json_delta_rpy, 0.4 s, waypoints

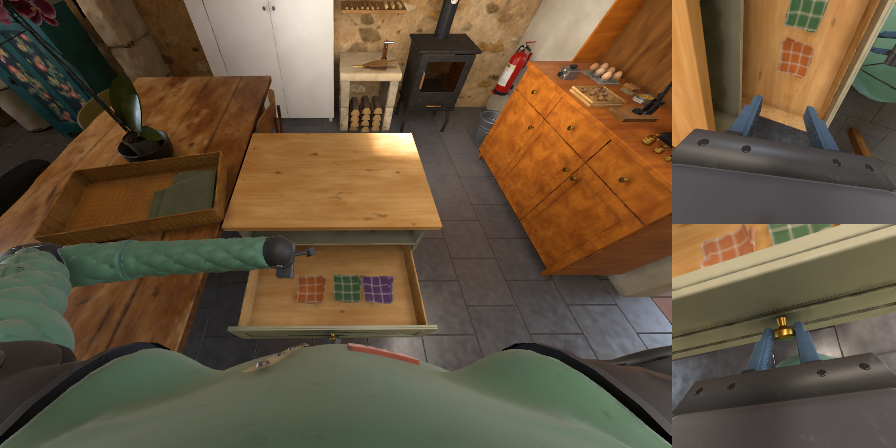R 291 15 466, 67 0 -74, 0 -100 0, 30. L 473 159 851, 26 -1 -96, -96 1 -26, 58. Base. Head 0 55. Camera 128 4 1601, 57 0 -82, 0 -100 0

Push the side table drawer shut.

{"right": {"position": {"x": 16.6, "y": 0.5, "z": 0.1}, "rotation": {"roll": 0.0, "pitch": 0.0, "yaw": 0.1}, "grip": 0.00}, "left": {"position": {"x": -0.1, "y": 0.1, "z": 0.0}}}
